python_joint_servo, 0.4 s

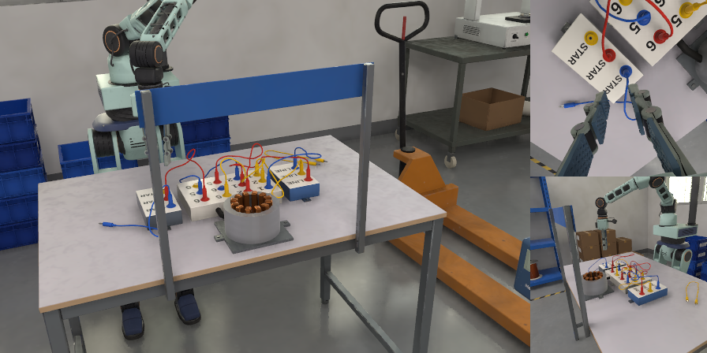R joints -36 59 -60 87 55 66 -5, 591 -7 995, 1 0 -100, 51 86 1, 30. Torso joints 450. Base. Camera 1983 -203 1546, -86 31 -41, 35 94 -3
arm.servo_j([-0.620, 1.027, -1.048, 1.522, 0.953, 1.153, -0.090])
arm.gripper.move(0.030)
torso.move(0.450)
base.move(0.000, 0.000, 0.000)

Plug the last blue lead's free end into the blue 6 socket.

arm.servo_j([-0.393, 1.128, -0.959, 1.198, 0.829, 1.442, -0.370])
